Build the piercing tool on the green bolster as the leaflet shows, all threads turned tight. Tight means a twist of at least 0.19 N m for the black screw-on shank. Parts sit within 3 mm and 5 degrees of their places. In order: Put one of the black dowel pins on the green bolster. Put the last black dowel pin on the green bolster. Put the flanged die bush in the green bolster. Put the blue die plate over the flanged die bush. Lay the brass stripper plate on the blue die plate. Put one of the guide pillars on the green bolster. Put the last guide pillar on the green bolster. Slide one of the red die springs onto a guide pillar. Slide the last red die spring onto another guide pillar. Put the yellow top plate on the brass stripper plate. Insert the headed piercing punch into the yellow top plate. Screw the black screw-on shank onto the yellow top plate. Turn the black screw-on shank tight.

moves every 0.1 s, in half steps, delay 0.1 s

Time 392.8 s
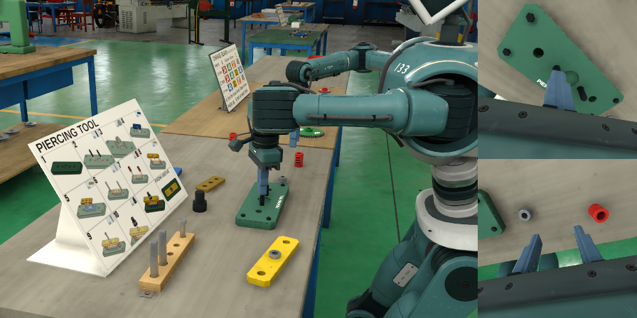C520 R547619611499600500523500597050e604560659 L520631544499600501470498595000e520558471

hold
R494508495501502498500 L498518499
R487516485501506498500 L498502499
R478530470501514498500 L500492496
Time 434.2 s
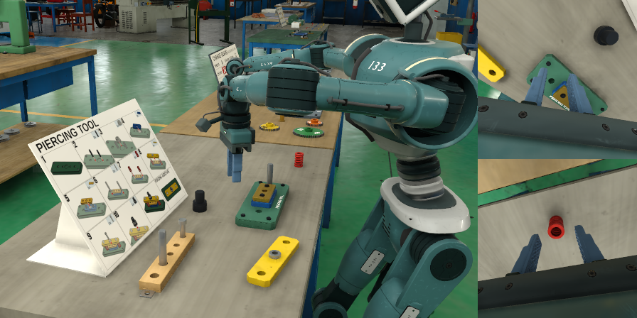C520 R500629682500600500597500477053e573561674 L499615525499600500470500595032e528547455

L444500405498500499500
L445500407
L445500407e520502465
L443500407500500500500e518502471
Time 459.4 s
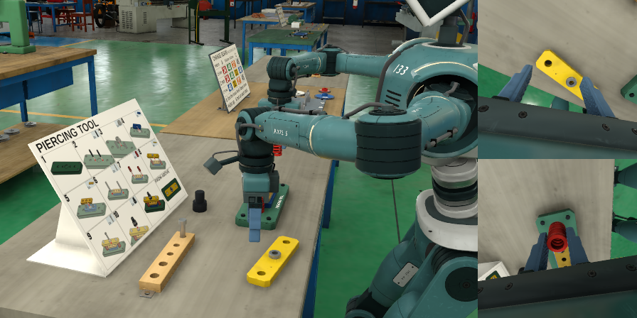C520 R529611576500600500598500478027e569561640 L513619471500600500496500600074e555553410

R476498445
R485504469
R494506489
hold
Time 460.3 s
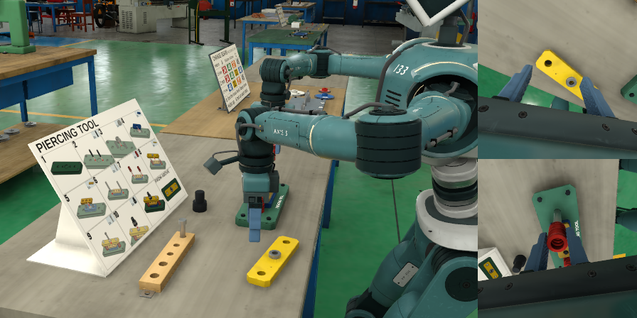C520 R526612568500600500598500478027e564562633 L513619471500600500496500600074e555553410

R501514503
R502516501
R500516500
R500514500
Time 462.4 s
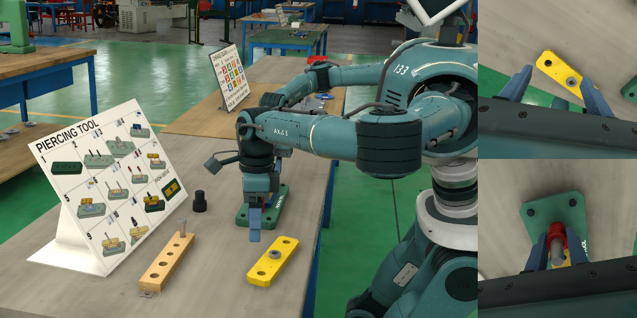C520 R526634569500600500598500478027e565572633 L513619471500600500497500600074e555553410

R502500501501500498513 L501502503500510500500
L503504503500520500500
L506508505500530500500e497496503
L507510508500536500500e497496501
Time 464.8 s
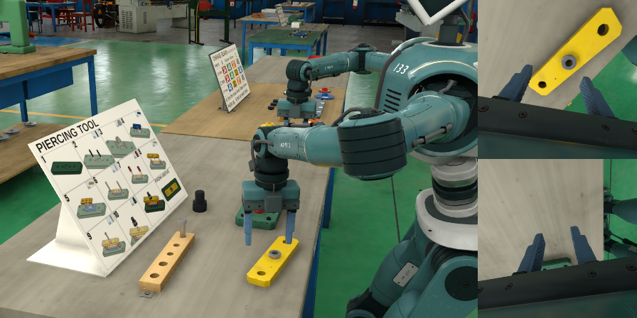C520 R547619612500600500598500478040e605562660 L522631480500600500600500505074e550555413

R500500500 L507510508500540500500
L507510508500538500500
L507510508500538500500
L507510508501538498500
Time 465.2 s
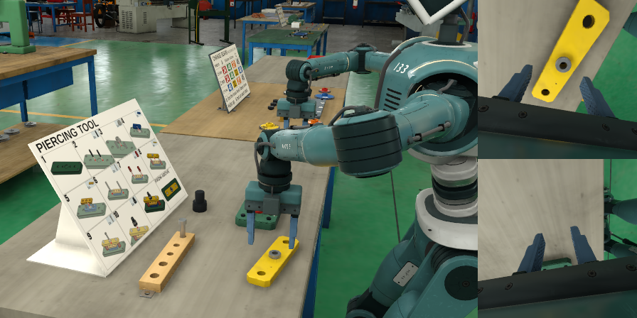C520 R547619612500600500598500478040e604562660 L523633481500600500597500477074e548555415

L508510506501534498500
L506508505500526500500
L503506503500518500500
hold
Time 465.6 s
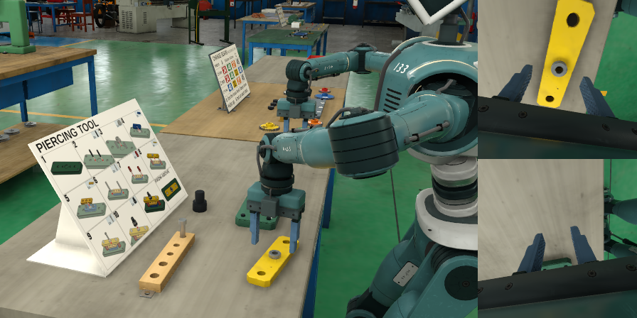C520 R547619612500600500598500478040e604562660 L524634482500600500591500458074e547556415

hold
hold
L504510502502498501497
L505522502501498503489
L506536501
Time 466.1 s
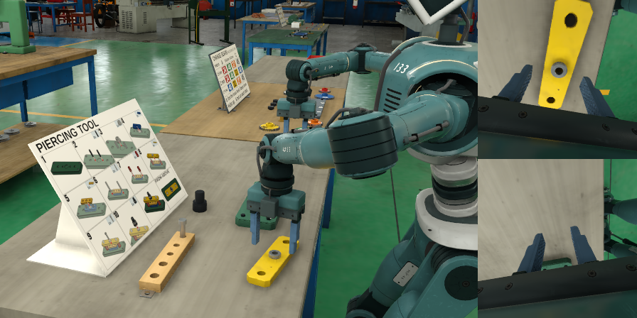C520 R547619612500600500598500478040e604562660 L525636483500600501591500458067e547556415

L502540501500500500497
L500534500
L500520500
L500510500
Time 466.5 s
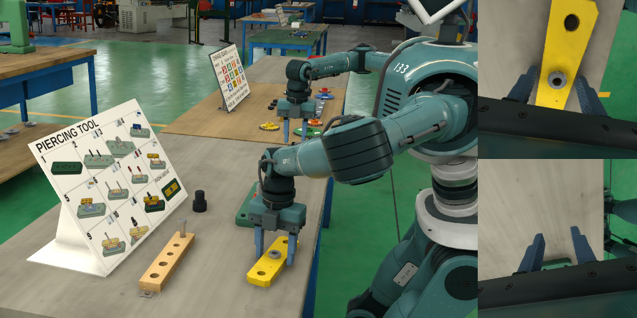C520 R547619612500600500598500478040e604562660 L525643483500600501591500458060e546559417

hold
L500500500
L500498500500500500460
L500498500500498500460
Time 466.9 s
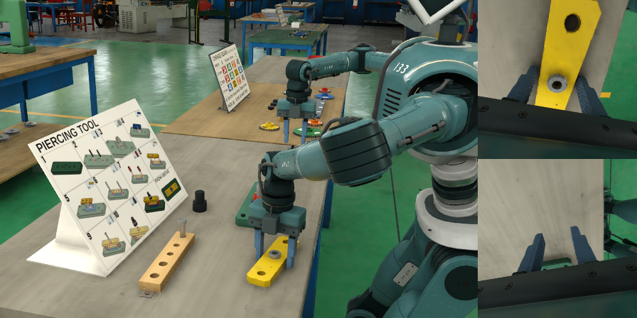C520 R547619612500600500598500478040e604562660 L525644483500600501591500458060e546559417

L500500500500500500460
L500500500500500500460e494492504
L500500500500500500490e498494505
L500500500500500500490
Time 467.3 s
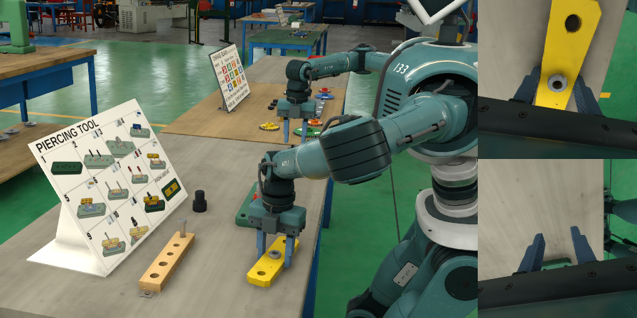C520 R547619612500600500598500478040e604562660 L525643483500600501591501458050e545558417

L500500500500500500490
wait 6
L500492500
L500480504
L502460521500498500500
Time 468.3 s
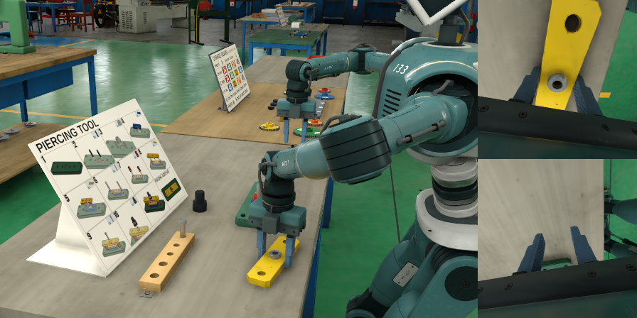C520 R547619612500600500598500478040e604562660 L525642483500600501591500459050e546558417

L504440539499496502500
L507430562500494500500
L510434581500494500500
L511442593502494501500e445470568
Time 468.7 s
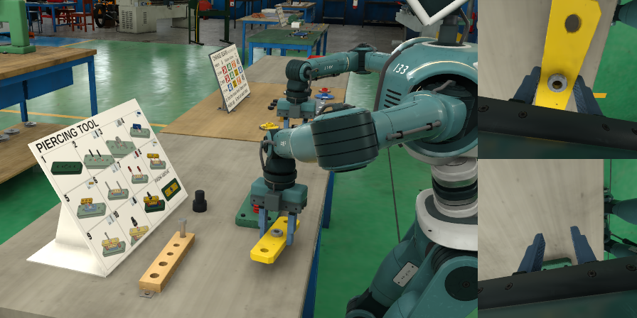C520 R547619612500600500598500478040e604562660 L527631494500600500593500462050e539554424

L515448594502492501500e447470575
L513448593502492501500e452474583
L513448593500492500500e455476590
L512450595500492500500e462474590
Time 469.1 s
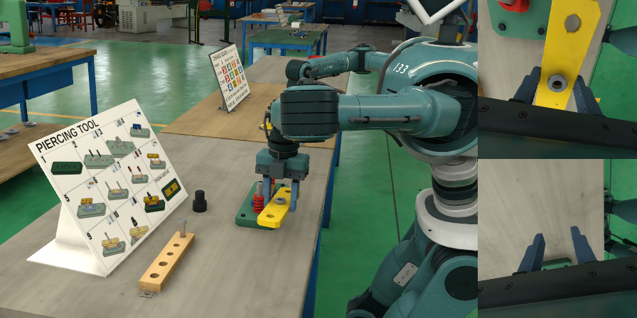C520 R547619612500600500598500478040e604562660 L530622513500600500595500467050e529549440

L514454596502492501500e468478591
L516466597502492501500e473482593
L515478599502492501500e478490602
L515488599500492500500e484496600
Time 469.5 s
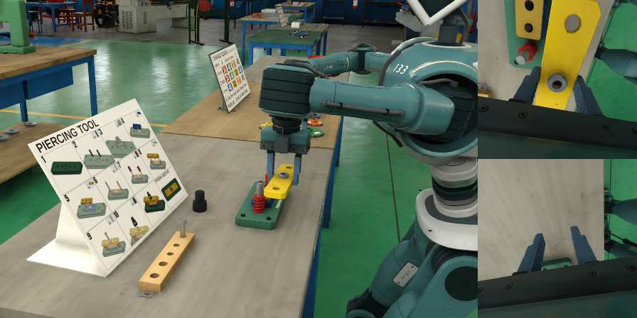C520 R547619612500600500598500478040e604562660 L533616533500600500596500473050e523546461

L514494590501492498500e490502590
L511496568502494501500e497502571
L506496544502496501500e499500541
L504496521e501498522
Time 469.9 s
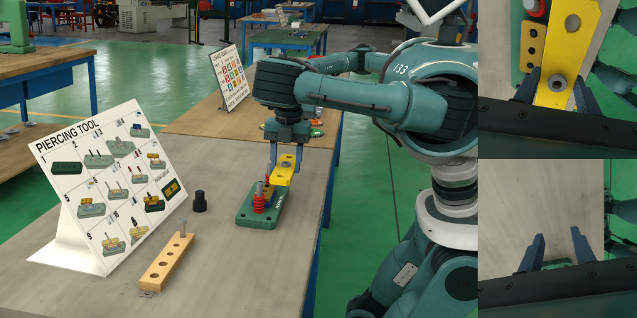C520 R547619612500600500598500478040e604562660 L535616548500600500597500478050e521546476

Le500498504
hold
hold
L488492501
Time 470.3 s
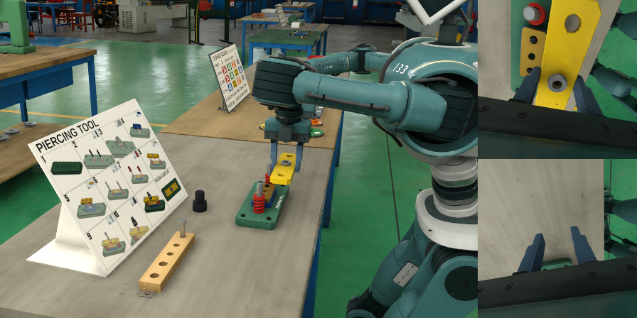C520 R547619612500600500598500478040e604562660 L535616549500600500598500478050e521547477

L472492503
L456494506
L446494509
L453496507
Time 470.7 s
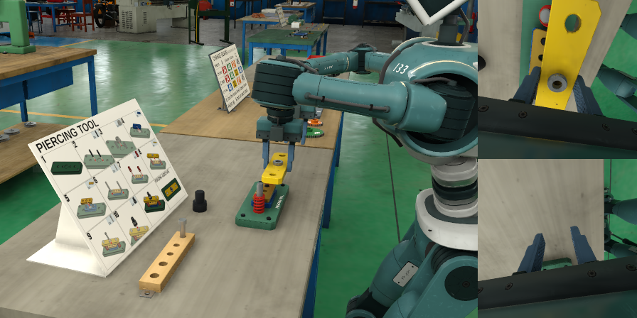C520 R547619612500600500598500478040e604562660 L526616551500600500598500478050e521548477

L467498505
L486504502e500500504
L495506502e500500504
L502506501e500502504
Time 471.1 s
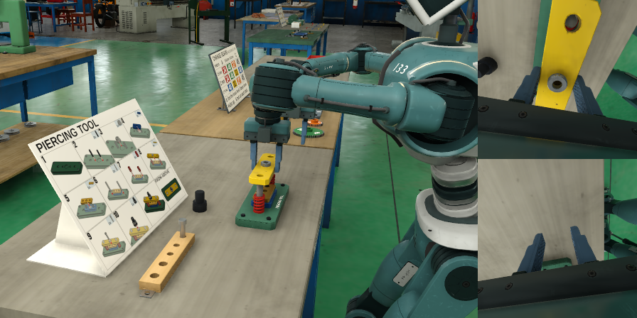C520 R547619612500600500598500478040e604562660 L523618551500600500598500478050e521549477

L502506501e500502500
L500506500e500502500
L500504500e499506502
Le500500500
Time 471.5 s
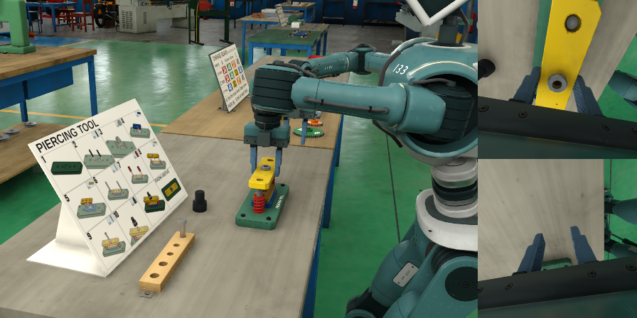C520 R547619612500600500598500478040e604562660 L522621551500600500598500478050e521551478

hold
hold
hold
L501502498
L501512498
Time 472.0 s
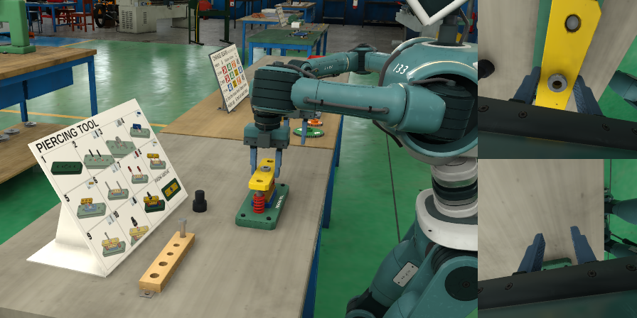C520 R547619612500600500598500478040e604562660 L522621551500600500598500478050e521551478

L501522498
L500522500
L502514501
L500504500
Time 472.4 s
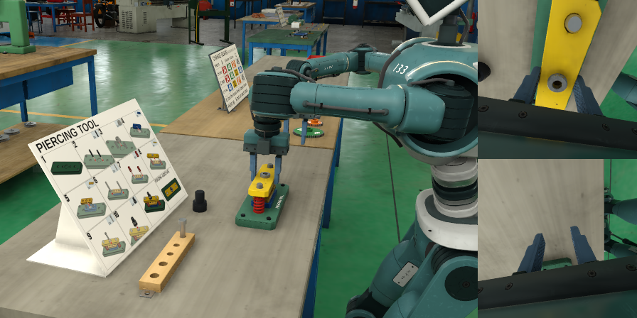C520 R547619612500600500598500478040e604562660 L522627551500600500598500478050e521554478

hold
L501498498
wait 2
L501496498
L500500500500500500512
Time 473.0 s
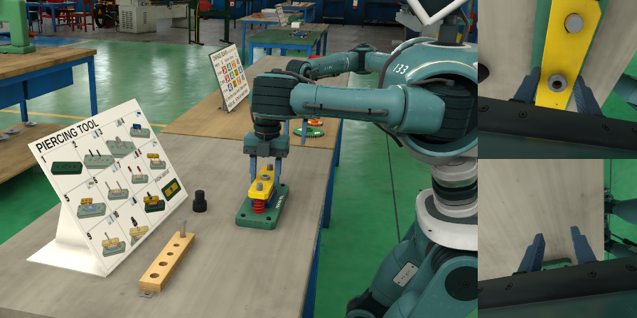C520 R547619612500600500598500478040e604562660 L522627551500600500598500478050e521554478

hold
hold
L501500498
hold
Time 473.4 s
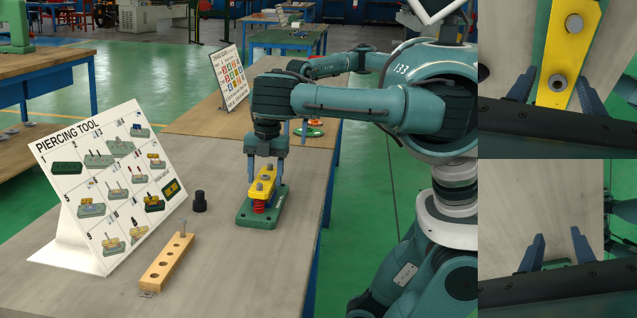C520 R547619612500600500598500478040e604562660 L522627551500600500598500478062e521554478

hold
L500496500
L500484500
L498470499
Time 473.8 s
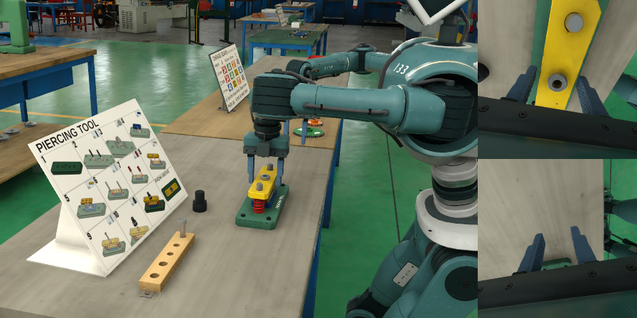C520 R547619612500600500598500478040e604562660 L522626551500600500598500478062e521553478

L489454491500498500500e502470486
L476446476500496500495
L458458457500494500500
L442476439500492500493
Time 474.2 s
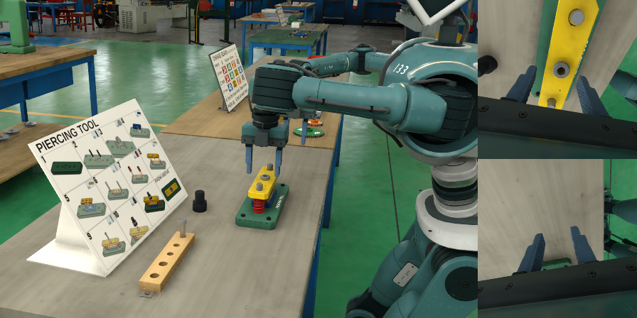C520 R547619612500600500598500478040e604562660 L519617548500600501598500480057e521548472

L430492427498490499500
L427498423498488499496e507500442
L429506424500488500500e508504442
L427510423500488500496e509504451
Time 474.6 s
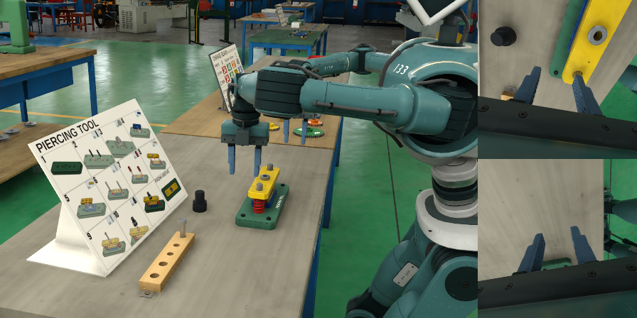C520 R547619612500600500598500478040e604562660 L503615531500600500599500488050e522548460

L427516423500488500500
L426516425500490500496
L428516426500490500500
L431516425497490501496
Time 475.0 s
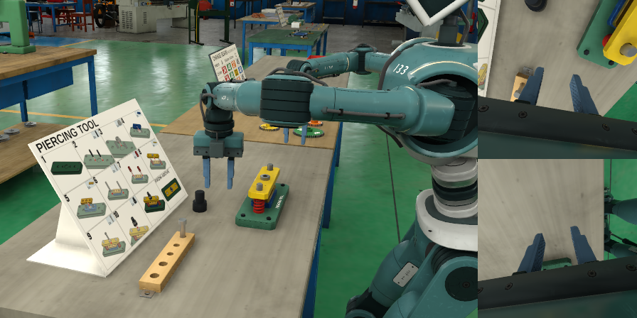C520 R547619612500600500598500478040e604562660 L490618518501600501600499495042e524551451

L432514428497488501500
L435514434500490500500e503510488
L451512447500492500500e500504496
L467508466
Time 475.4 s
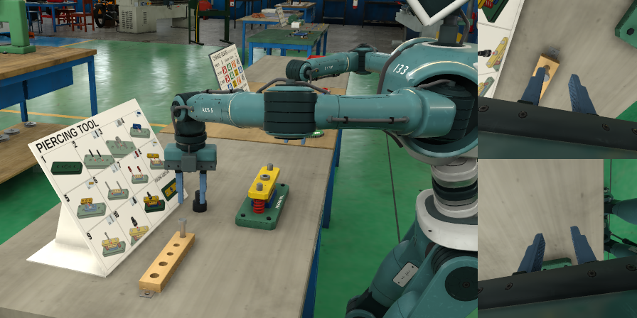C520 R547619612500600500598500478040e604562660 L476621503501600501600499502038e525553448

L485502485499498502500
hold
hold
hold
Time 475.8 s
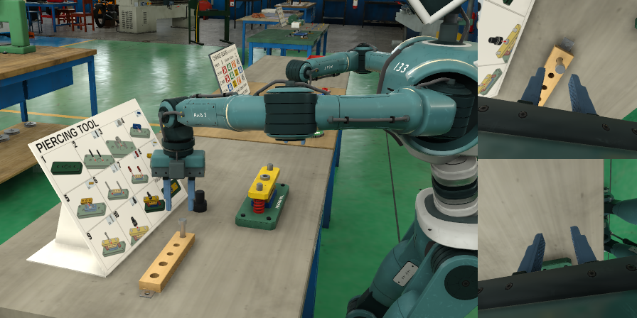C520 R547619612500600500598500478040e604561660 L473621500500600500600500504038e525553448

L502510501
L505522502500500500493
L508534501
L506538501500500500491
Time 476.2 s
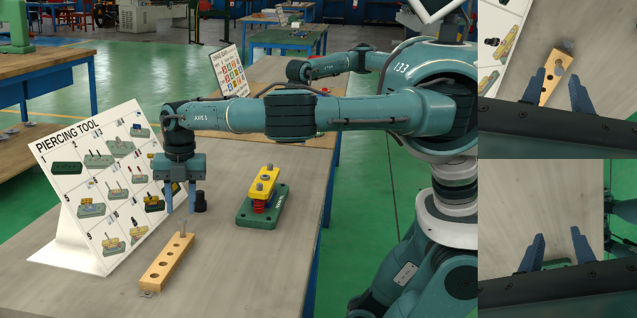C520 R547619612500600500598500478040e604561660 L474626501500600500600500504028e525555448

L503530499
L502520501
L500508500
hold
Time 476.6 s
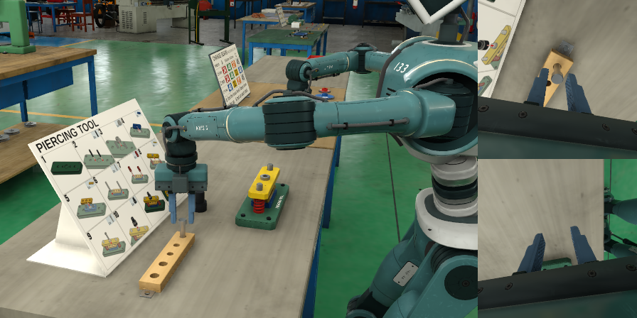C520 R547619612500600500598500478040e604561660 L474630501500600500600500504028e525558448

hold
L500500500500500500472
hold
hold
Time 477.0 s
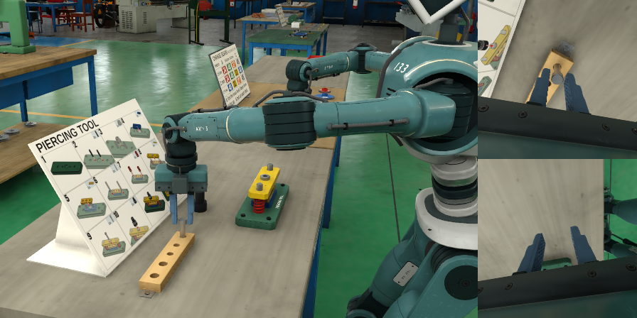C520 R547619612500600500598500478040e604561660 L474630501500600500600500504018e525558448

hold
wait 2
L500492500
L501482503
L504466506500498500500
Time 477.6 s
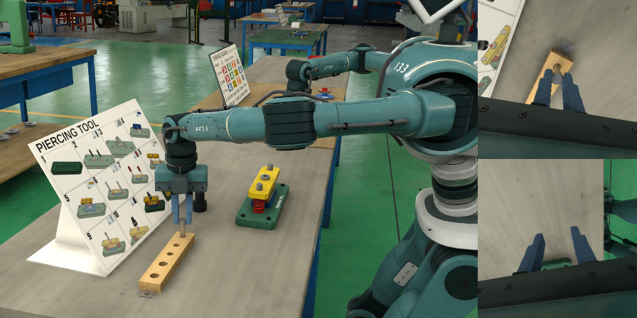C520 R547619612500600500598500478040e604561660 L474629501500600500600500504017e525557448

L510454511500494500500
L526450529500488500500e502468501
L541456545498480499500
L556462560498474499500
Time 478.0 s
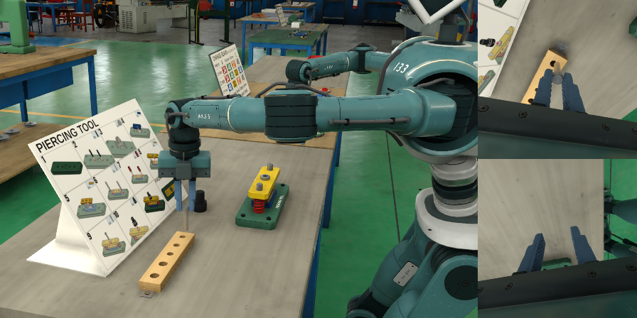C520 R547619612500600500598500478040e604562660 L478620505500600500600500510017e525552449

L563464570500470500500
L567468572500470500500
L567468572500468500500e493472534
L567468572500468500500
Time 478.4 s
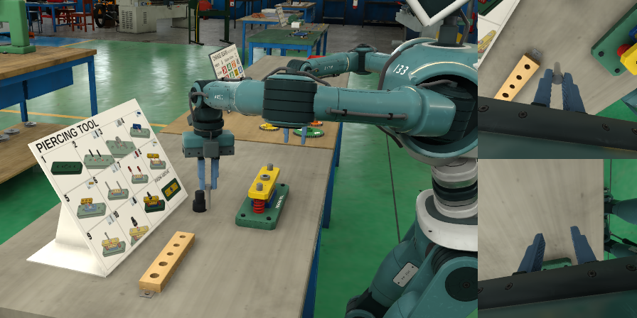C520 R547619612500600500598500478040e604562660 L491613518500600499595500530017e524547454

L567468572500468500500
L567470572500468500500
L567472572500468500500
L568478572500468500500
